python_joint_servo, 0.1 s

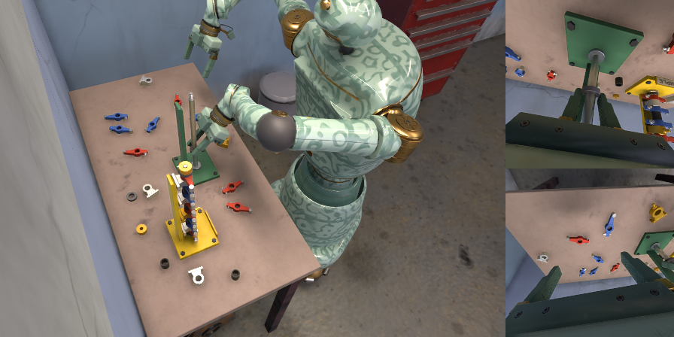R joints 88 107 -72 138 106 -74 43, 403 -401 178, 42 9 -90, -21 98 0, 110. L joints 116 -12 -115 95 86 -93 146, 526 -106 112, 67 1 -74, -2 100 0, 31. Torso joints 194. Base. Camera 759 621 1018, -32 -51 -80, -90 44 8
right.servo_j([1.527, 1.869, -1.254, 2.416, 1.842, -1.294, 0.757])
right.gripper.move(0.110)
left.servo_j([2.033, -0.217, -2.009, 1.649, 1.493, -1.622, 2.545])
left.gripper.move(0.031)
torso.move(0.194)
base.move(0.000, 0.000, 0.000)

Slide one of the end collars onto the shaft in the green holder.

right.servo_j([1.530, 1.871, -1.248, 2.418, 1.849, -1.299, 0.758])
left.servo_j([1.877, -0.214, -2.027, 1.603, 1.372, -1.659, 2.559])
left.gripper.move(0.021)
torso.move(0.193)
